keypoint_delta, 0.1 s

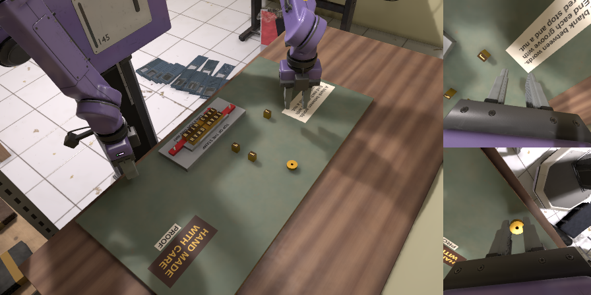R -275 632 486, 0 100 -1, -40 1 92, 24. L 149 609 661, 0 100 1, 100 0 -4, 34. Camera 687, -6 76 65, 100 8 0

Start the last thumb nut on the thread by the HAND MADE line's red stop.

R512487507505499518491499483 L487505418499499500499499500
